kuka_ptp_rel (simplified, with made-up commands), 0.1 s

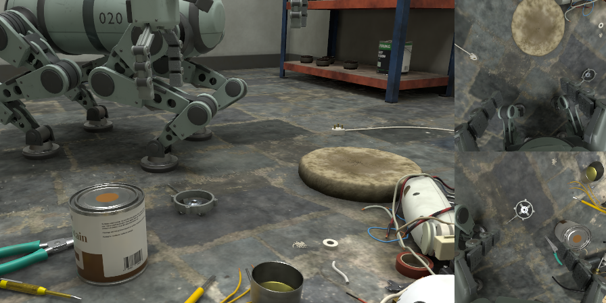R joints -29 55 -9 112 42 -67 25, 294 -380 234, 4 0 -100, 1 -100 0, 116. L joints 42 15 -66 91 44 -97 63, 481 -10 335, 0 0 -100, 0 -100 0, 116. Torso joints 42. Camera 594 -1053 361, -25 92 -31, 96 26 1

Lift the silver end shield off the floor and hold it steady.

R: PTP_REL {A1 -3.66, A2 -1.46, A3 1.07, A4 -0.39, A5 -3.75, A6 7.17, A7 -0.55}
